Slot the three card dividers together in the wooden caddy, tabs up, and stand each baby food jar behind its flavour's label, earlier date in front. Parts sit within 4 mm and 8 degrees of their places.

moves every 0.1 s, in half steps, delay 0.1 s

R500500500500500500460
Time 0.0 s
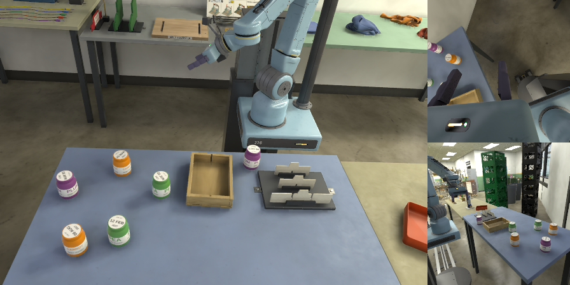C538 R497628525423561519528505596072e592559561

R506502494500506500460
R515506486500514500460
R524512475500522500460
R534516467500530500471
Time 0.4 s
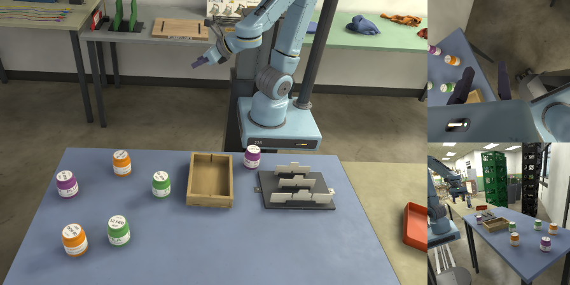C538 R500629522425561526537505593031e588559558

R540516461501536498500
R544518459501538498500
R544518459500538500500
R544518459500538500500
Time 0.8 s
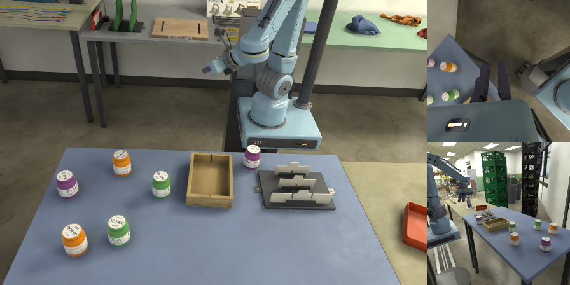C538 R509633513436561546561505579016e576558548

R543520460501538498500
R543520460501538498500
R543518460500538500500
R544518459500538500500
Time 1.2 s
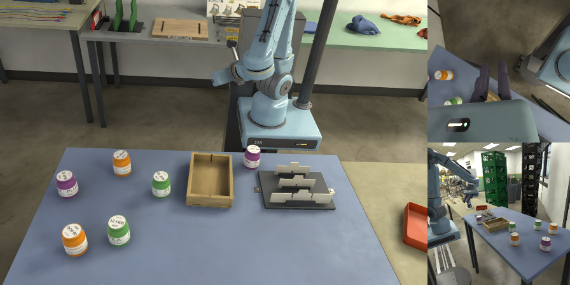C538 R519637504452562562581504558016e563559536

R543520460499538497500
R544520459499538497500
R544520459500538500500
R545520457500538500500e459524447
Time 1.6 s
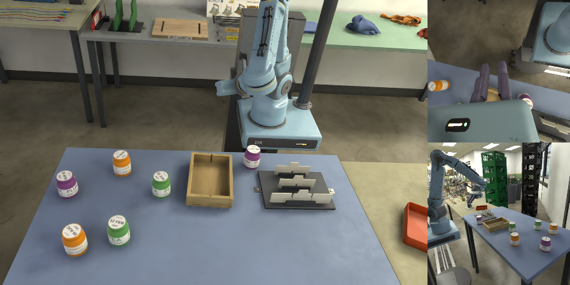C538 R528641495473563573594503533016e554564523

R546522458500538500500
R544522459500538500500
R545522457500536500500
R545522457498536499500
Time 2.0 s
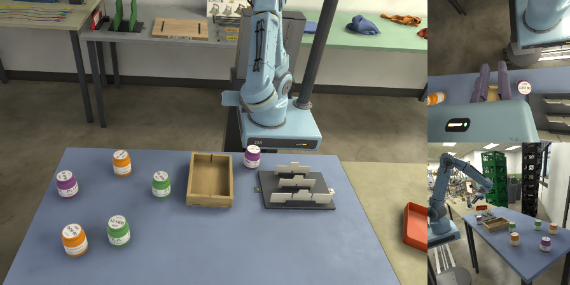C538 R538646485494563578600503505016e547569512

R546522455498538499500
R546522455500538500500
R546524455500538500500
R546524455498538499500
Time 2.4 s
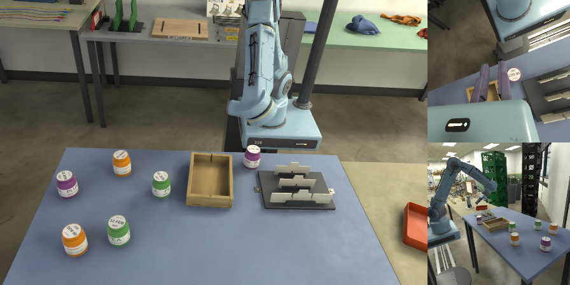C538 R548651475517563576597503476016e543575504

R544524454498538499500
R544524454500538500500
R544526454499536502500
R544524454497538501500
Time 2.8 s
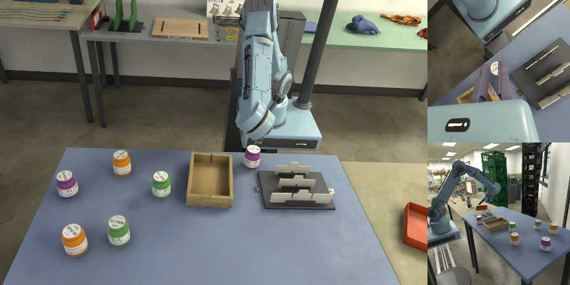C538 R558656464537564568587503450016e542580497

R544524454498538499500
R543526451499538502500
R543526451499536502500
R542526453499536502500e503514483
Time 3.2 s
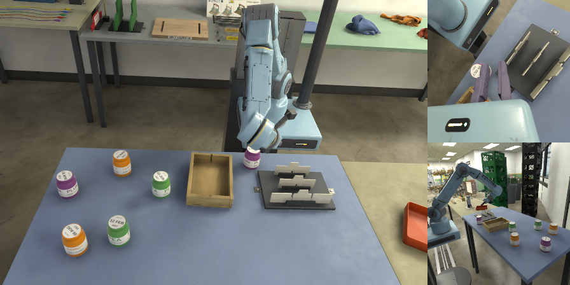C538 R567661454554564554569502428016e543583492

R543526451499538502500
R543526451497538501500
R543526451497538501500
R541528452499538502500
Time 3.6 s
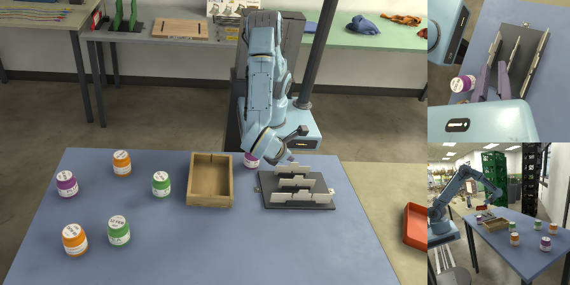C538 R577667442567564536545502411016e546586488

R539528451499538502500
R542528450499538502500
R540526454499536502500
R535524458497532501500
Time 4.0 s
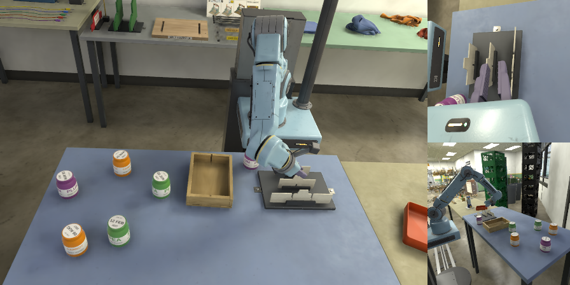C538 R585673431574565516519503402016e550588484

R527518467497526501500
R519514476499518502500
R510508487499510502500
hold
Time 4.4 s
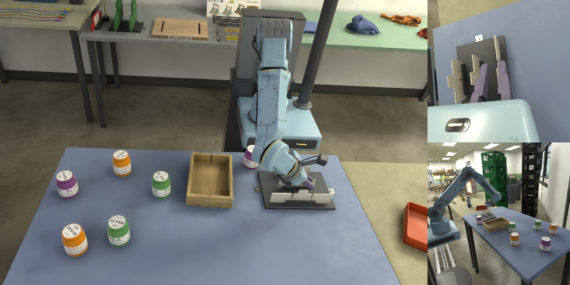C538 R590676425576565504504502400016e552588483

R500500500
hold
hold
R496506502497500501500
R489516507496502500500
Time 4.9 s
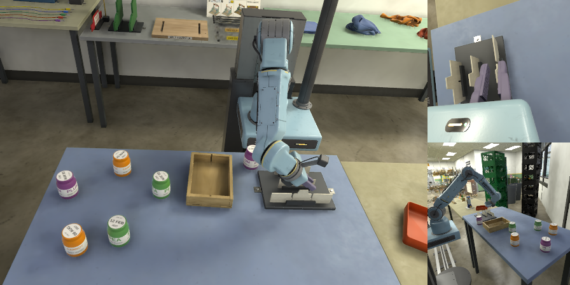C538 R589677426575566504504501400016e552588483

R487528511496502500500
R490536508496500500500
R496534507
R498526503
